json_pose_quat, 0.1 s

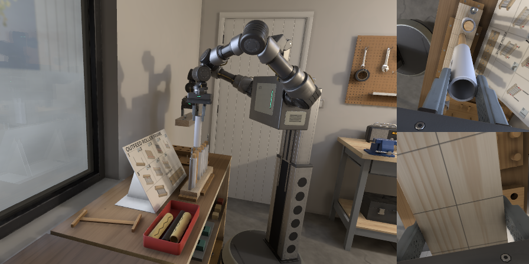R 500 -298 290, 0 0 -100, 91 -42 0, 85. L 541 137 369, 0 0 -100, 91 -40 0, 32. Camera 795 1215 545, -23 -95 -21, -97 22 6
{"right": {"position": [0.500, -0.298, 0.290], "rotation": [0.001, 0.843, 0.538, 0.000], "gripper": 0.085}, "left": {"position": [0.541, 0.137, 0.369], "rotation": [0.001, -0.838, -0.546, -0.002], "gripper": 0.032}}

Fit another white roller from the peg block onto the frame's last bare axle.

{"right": {"position": [0.500, -0.298, 0.292], "gripper": 0.075}, "left": {"position": [0.539, 0.136, 0.356], "rotation": [0.001, -0.854, -0.520, -0.003], "gripper": 0.023}}
